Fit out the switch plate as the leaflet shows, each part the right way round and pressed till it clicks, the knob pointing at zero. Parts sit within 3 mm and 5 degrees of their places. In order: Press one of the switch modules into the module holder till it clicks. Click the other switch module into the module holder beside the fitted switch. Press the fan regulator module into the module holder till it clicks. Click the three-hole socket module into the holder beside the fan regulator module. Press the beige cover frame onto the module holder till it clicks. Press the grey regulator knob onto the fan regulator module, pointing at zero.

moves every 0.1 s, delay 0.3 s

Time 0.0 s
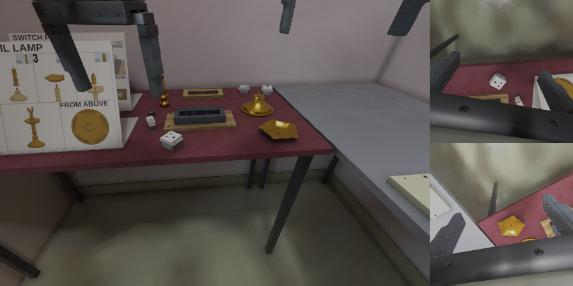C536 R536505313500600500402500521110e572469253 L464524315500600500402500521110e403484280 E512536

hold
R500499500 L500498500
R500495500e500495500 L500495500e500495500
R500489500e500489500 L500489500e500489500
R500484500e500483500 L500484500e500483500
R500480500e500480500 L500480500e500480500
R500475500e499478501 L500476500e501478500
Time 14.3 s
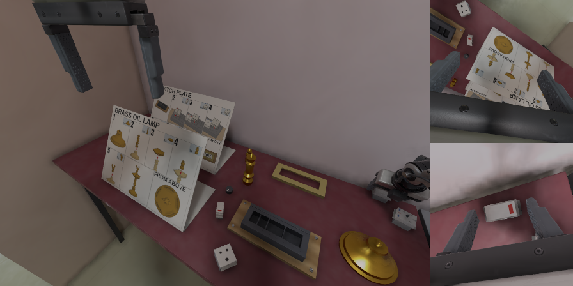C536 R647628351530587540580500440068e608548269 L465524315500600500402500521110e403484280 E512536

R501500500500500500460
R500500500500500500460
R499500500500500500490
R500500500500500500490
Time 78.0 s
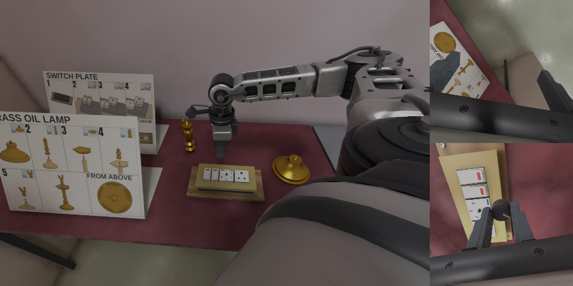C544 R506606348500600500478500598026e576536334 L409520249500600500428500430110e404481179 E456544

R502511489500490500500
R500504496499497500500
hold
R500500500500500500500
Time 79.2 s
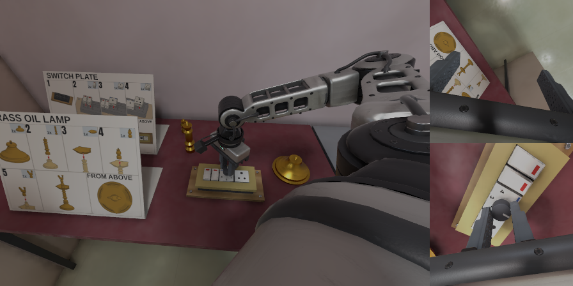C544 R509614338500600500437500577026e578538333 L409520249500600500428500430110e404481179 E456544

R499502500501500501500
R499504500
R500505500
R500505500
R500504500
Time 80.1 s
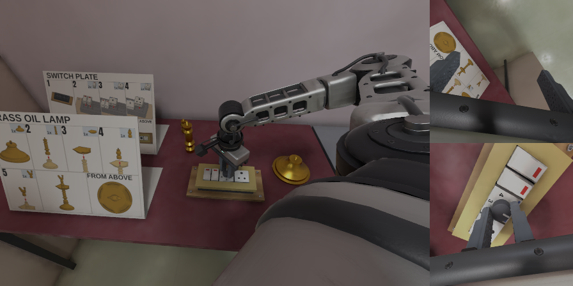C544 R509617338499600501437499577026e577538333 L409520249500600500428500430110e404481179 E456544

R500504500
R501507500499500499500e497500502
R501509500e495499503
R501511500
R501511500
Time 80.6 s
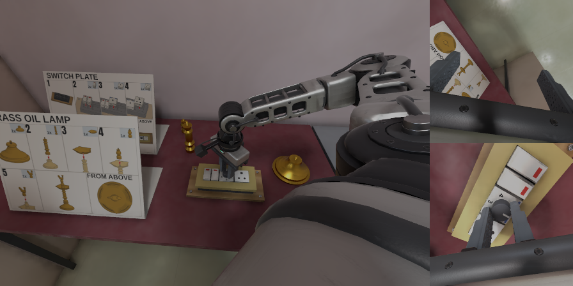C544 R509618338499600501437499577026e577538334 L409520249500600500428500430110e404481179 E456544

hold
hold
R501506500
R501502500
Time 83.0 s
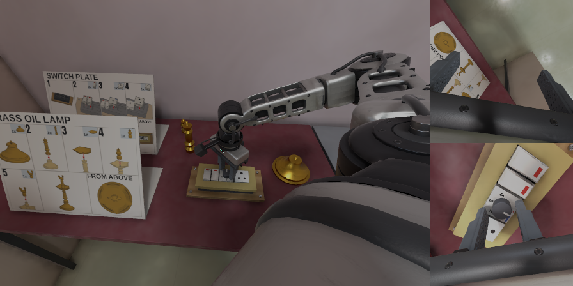C544 R509612337500600500437500577039e578536333 L409521249500600500428500430110e404481179 E456544

R470465487
R473472489
R480479491
R489489495
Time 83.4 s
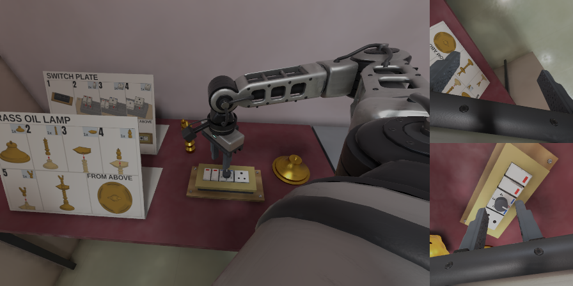C544 R499595333500600500437500577039e570535338 L409521249500600500428500430110e404481179 E456544

hold
hold
hold
hold
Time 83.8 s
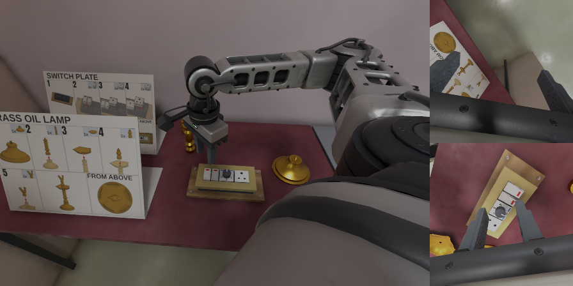C544 R493590331500600500437500577039e565535340 L409521249500600500428500430110e404481179 E456544

hold
hold
hold
hold
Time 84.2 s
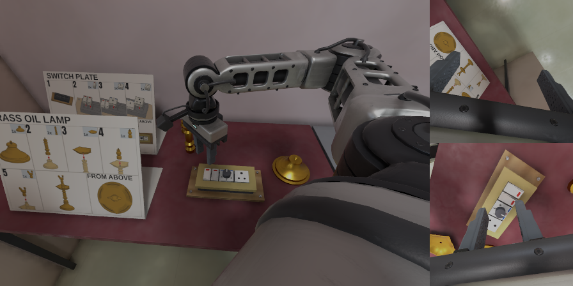C544 R493590331500600500437500577039e565535340 L409521249500600500428500430110e404481179 E456544

hold
hold
hold
hold
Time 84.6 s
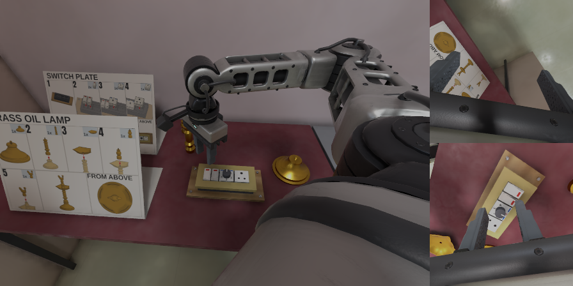C544 R493590331500600500437500577039e565535340 L409521249500600500428500430110e404481179 E456544

done
